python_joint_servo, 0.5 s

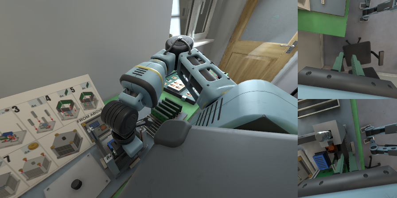R joints -37 136 64 140 93 -71 12, 336 -171 878, 0 0 -100, -99 17 0, 11. L joints 150 79 -84 122 116 -116 126, 346 381 1084, 0 0 -100, -97 25 0, 26. Torso joints 365. Base. Head -55 38. Camera 178 -71 1278, 45 -65 -62, -82 -57 0
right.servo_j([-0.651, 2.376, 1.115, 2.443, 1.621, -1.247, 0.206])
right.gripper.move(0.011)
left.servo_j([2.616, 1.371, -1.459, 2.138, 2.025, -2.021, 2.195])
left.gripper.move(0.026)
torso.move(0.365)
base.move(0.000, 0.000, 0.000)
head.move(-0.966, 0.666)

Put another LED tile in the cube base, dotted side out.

right.servo_j([-0.654, 2.380, 1.112, 2.440, 1.623, -1.248, 0.205])
right.gripper.move(0.028)
